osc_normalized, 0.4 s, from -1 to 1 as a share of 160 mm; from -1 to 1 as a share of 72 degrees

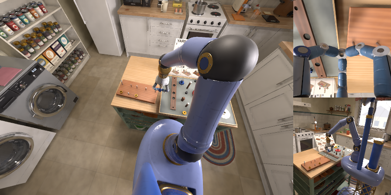R 428 134 117, 0 -1 -100, 56 83 -1, 16, tips 0 -16 132, 14 8 132, -13 8 132. Base. Camera 5 162 712, 49 9 -87, 18 -98 0

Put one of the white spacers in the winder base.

[0.146, 0.578, -0.104, 0.003, -0.002, -0.013, 0.99, 0.000, 0.000, 0.000, 0.000, 0.000, 0.000, 0.001, -0.014, -0.006, 0.000, 0.000, 0.000]
